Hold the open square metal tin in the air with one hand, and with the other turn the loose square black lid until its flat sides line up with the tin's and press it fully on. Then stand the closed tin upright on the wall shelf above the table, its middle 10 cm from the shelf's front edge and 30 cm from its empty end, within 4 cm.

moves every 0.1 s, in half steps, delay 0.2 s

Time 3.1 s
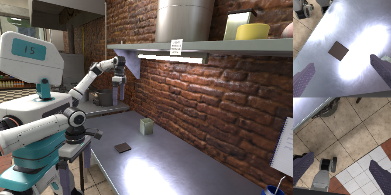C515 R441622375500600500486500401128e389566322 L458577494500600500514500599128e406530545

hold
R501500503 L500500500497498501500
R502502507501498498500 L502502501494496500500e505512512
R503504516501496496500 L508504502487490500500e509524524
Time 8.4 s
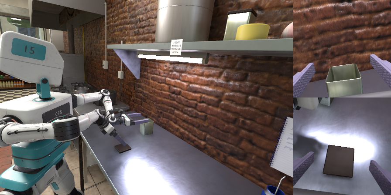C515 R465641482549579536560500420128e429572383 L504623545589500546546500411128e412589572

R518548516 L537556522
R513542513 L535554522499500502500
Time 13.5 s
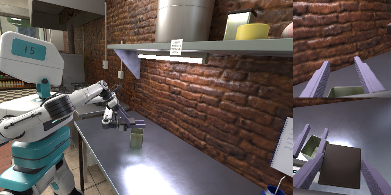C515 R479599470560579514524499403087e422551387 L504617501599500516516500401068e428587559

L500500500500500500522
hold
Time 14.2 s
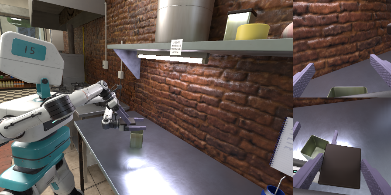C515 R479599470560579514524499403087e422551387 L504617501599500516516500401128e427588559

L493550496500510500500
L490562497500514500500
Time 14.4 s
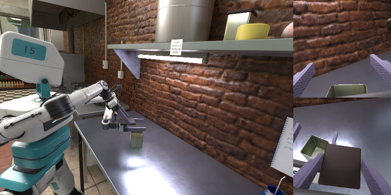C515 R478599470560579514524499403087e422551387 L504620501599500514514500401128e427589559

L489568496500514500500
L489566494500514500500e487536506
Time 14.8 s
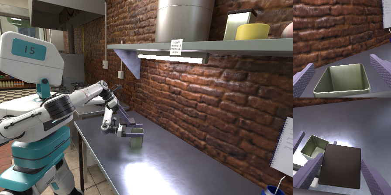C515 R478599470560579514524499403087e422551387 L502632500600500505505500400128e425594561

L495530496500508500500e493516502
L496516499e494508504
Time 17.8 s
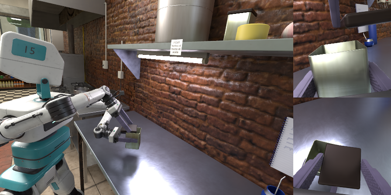C515 R483607460561579499500500400087e423553388 L495627470600500490490500400084e435599548

R509498480500514500500 L491494444500506500500
R506496487500510500500 L492498460
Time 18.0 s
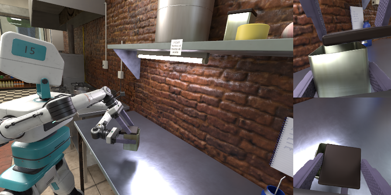C515 R485607456561579494491500400087e423554388 L493624460599500488488500401084e440600538

R504498493500506500500 L494500473500502500500
R501498496 L498500487
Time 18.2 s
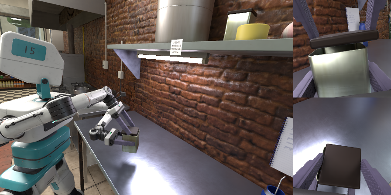C515 R486607455560579492487500401087e423553388 L492624455599500486486500401084e441601534

hold
R500500500
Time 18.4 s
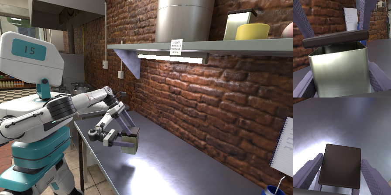C515 R486607454560579491486500401087e423553389 L492624453599500486486500401084e442602533

R500500500
hold
R500502500501500498500
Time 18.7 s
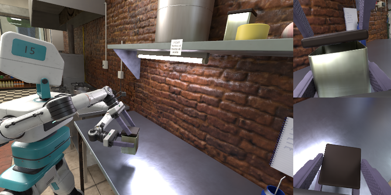C515 R486607454560579491486500401087e423553388 L492624453599500486486500401084e442602533

R500506500
R500512500499502497500
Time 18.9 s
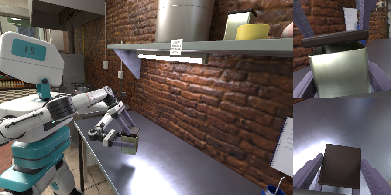C515 R486607454561579491486500401087e423553388 L492624453599500486486500401084e442602533

R500516500
R500520500
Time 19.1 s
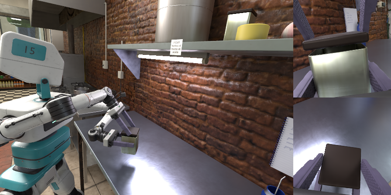C515 R486608454561578491485500401087e423554389 L492624453599500486486500401084e442602533

R501526498
R501528498
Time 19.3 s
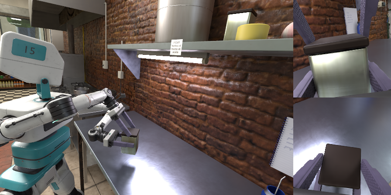C515 R486610454562578490485500401087e423554389 L492625453599500486486500401084e442602533

R499526497
R498518499
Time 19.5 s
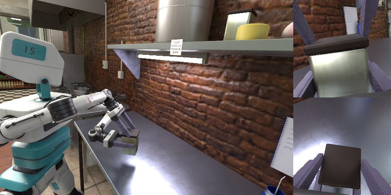C515 R486611454562578491485500401087e424555388 L492626453599501486486500401084e442602533

R499506497
R501494498
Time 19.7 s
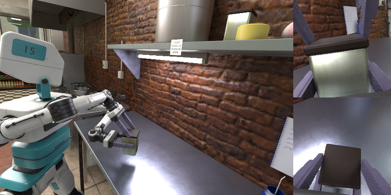C515 R486611454563577491485500401087e424555388 L492626453599501486486500401084e442602533

R498488499
R498492499
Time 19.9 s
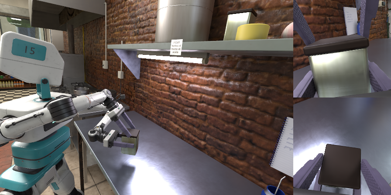C515 R486610454563577490485500401087e423554389 L492624453599500486486500401084e442602533

hold
hold
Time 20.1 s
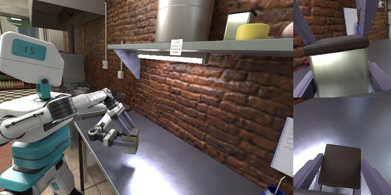C515 R486609454562578490485499401087e423554389 L492623453599500486486500401084e442601533

R500498500499500502525
hold
hold
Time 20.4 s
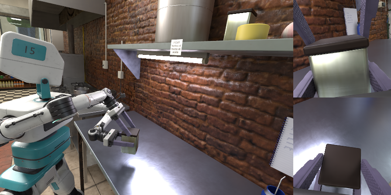C515 R486609454562578490485499401087e423554389 L492623453599500486486500401084e442601533

hold
hold
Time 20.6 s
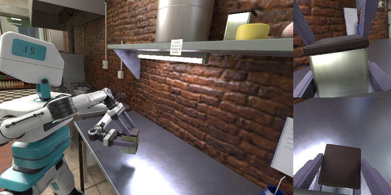C515 R486609454562578490485499401097e423554389 L492624453599500486486500401084e442601533

hold
R496496501500500500516
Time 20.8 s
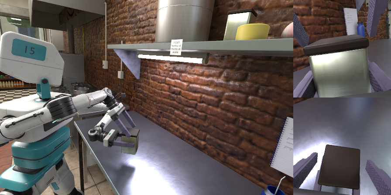C515 R486608454562578490485499401112e423554389 L492624453599500486486500401084e442602533

R491486501
R484474499
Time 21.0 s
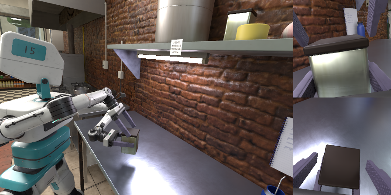C515 R486608454562578490485499401128e423553389 L492624453599500486486500401084e442602533

R477466493
R475464481
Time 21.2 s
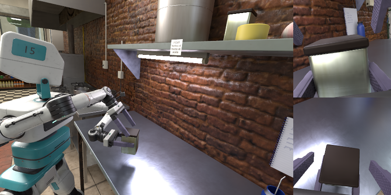C515 R485606454562578490485499401128e423553389 L492624453599500486486500401084e442602533

R477462467
R478466451 L500498500
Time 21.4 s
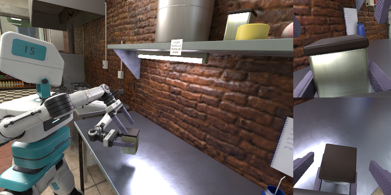C515 R482602453562578490485499401128e422551388 L492624453599500486486500401084e442602533

R483474436 L500496500
R490484419 L501486503
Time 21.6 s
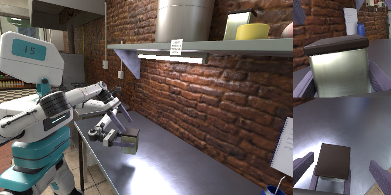C515 R479598449562578490485499401128e420548384 L492624453599500486486500401084e442602533

R496494408 L502470507500498500500e503476505
R498500407 L503452509
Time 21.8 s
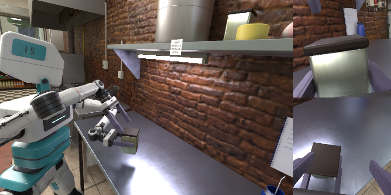C515 R478596441562578490485499401128e418547377 L492623453599500486486500401084e442601533

R499502413 L506434513500496500500
R500500429 L509416518500496500500
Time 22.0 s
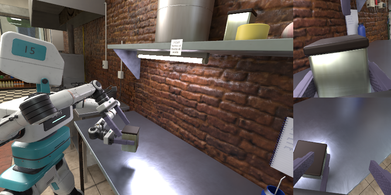C515 R477595428562578490485500401128e415548362 L493617455599500486486500401084e442597534

R501500444500500500500 L508398521500496500500
R501500458 L509386524500494500500
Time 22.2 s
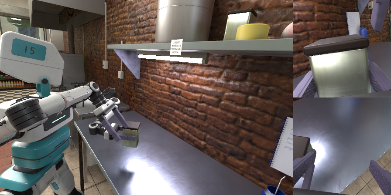C515 R477595421562578490485499401128e414548358 L493611456599500488488500401084e442595535

R498500472 L509380524e488434519
R499500485 L509380524501494498500e487432521
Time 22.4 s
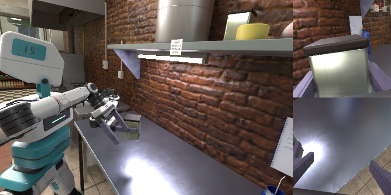C515 R478595416562578491486500401128e411550352 L494599458599501489489500401084e441590538

L510380526501494498500
L511380525500494500500
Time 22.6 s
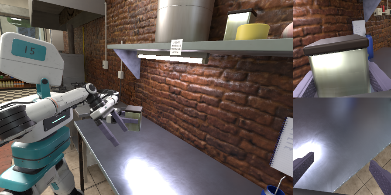C515 R478595413562578491486500401128e410551350 L495586461600501491491500400084e440582541

L509380524500496500500
L509380524498496499500
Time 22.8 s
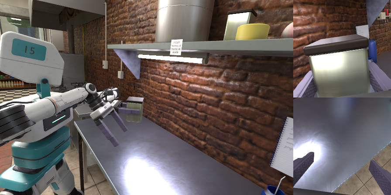C515 R477595413562578491486500401128e410551349 L497569465600501494494500400084e437572543

L508380526498494499500
L505382529501494498500
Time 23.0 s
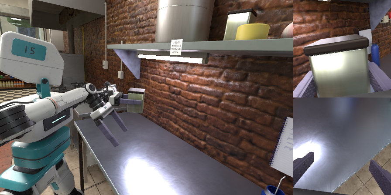C515 R477595413562578490485499401128e410551349 L498556467600501495495500400084e435567544

L500386532501496498500e477452505
L492390537501494498500e474452508
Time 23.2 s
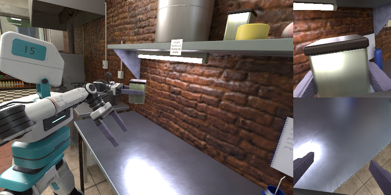C515 R477595413562578490485499401128e410551349 L498546470600501498498500400084e434564544

L481394544499494497500
L471400552500494500500
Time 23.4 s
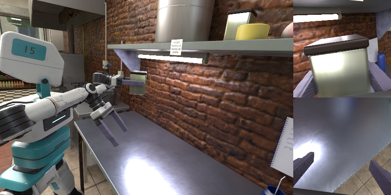C515 R478595413562578490485499401128e410550349 L498534473600501499499500400084e432559545

L461404561500494500500
L454408565500494500500
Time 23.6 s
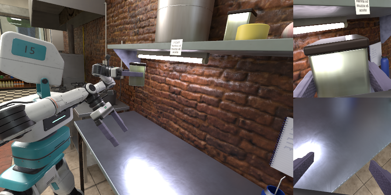C515 R477595413562578490485499401128e410550349 L496522478600500501501500400084e429554546

L449412568501494498500
L449412568501494498500
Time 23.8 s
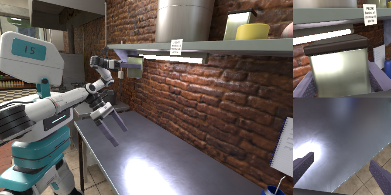C515 R477595413562578490485499401128e410550349 L491512485600501504504500400084e425550547

L448412569498494499500
L449412568498494499500
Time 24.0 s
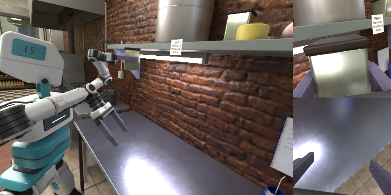C515 R477595413562578490485500401128e410550349 L485502493600500506506500400084e421547549

L447412567500494500500
L447412567501494498500
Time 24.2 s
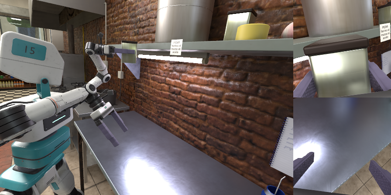C515 R477595413562578490485499401128e410550349 L479492501600501508508500400084e417543551

L449412568501494498500
L452416571501492498500
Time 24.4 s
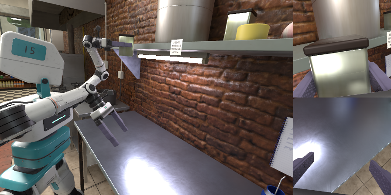C515 R477595413562578490485499401128e410550349 L474482508600501510510500400084e413539551

L455422574501490498500e455462490
L466432579501486498500e459466491
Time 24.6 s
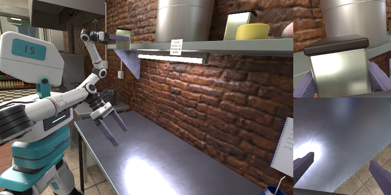C515 R477595413562578490485499401128e410550349 L468473516599501512512500401084e409535550

L479444586499482497500e469474492
L496460591499476497500
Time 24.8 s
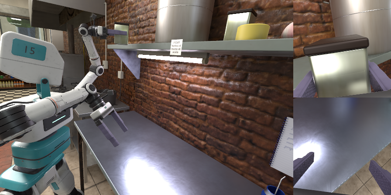C515 R477595413562578490485499401128e410551349 L463465524599501516516500401084e405531549

L508476599501470498500
L519488605500466500500
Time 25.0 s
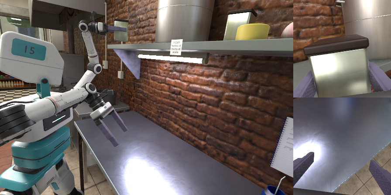C515 R477595413562578490485499401128e410550349 L461459534597501523523500403084e401528547

L528498610500462500500
L531504611501460498500
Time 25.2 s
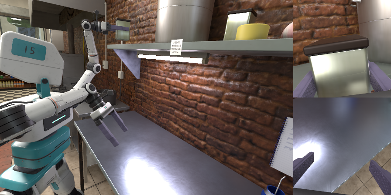C515 R477595413562578490485499401128e410550349 L463457548593501538538500407084e399527547

L533508612501460498500
L530506608500462500500
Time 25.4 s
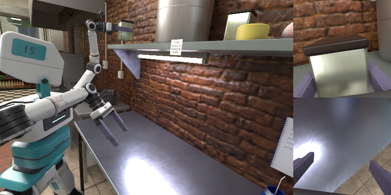C515 R477595413562578490485500401128e410550349 L467457561586501552552500414084e401528548

L528504602500464500500
L523502585501470498500
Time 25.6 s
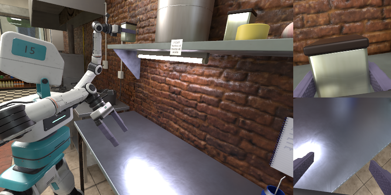C515 R478595413562578490485499401128e410550349 L470458570579501561561500421084e401529548

L520502569501476498500
L515502551502480501500
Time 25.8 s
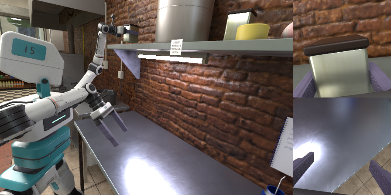C515 R477595413562578490485500401128e410550349 L473459584569501573573500431084e404529546

L508500534502486501500
L503498518501494498500
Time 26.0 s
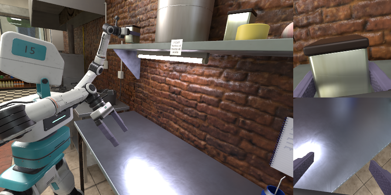C515 R477595413562578490485499401128e410550349 L474459589564501577577500436084e405529545

hold
L499500502
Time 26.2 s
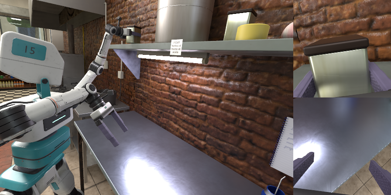C515 R478595413562578490485499401128e410550349 L475459592561500580580500439084e406528543

hold
L501500498
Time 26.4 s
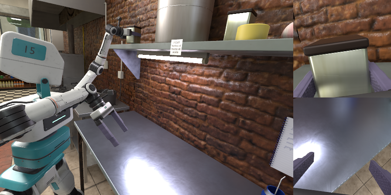C515 R477595413562578490485499401128e410550349 L475459592561500580580500439084e406528543

L501502498
L500506500
L500510500
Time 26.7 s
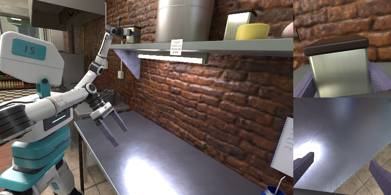C515 R477595413562578490485499401128e410550349 L475459592561500580580500439084e406528544

L500512500e495506515
L500512500
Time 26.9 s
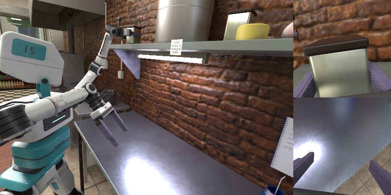C515 R477595413562578490485499401128e410550349 L475460592561500580580500439084e406530545

L498510499
L500510500499500502500
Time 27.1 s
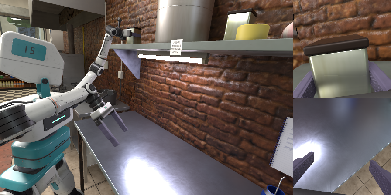C515 R477595413562578490485499401128e410550349 L475461592561500580580500439084e405530546

L500510500
L501512498
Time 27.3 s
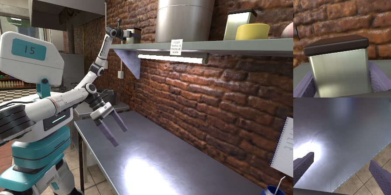C515 R477595413562578491485499401128e410550349 L475463592561500580580500439084e405531548

L500500500500500500500
L501500503500500500500
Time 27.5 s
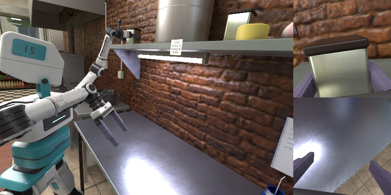C515 R477595413562578491485500401128e410550349 L475463592561500580580500439084e405532549

hold
hold
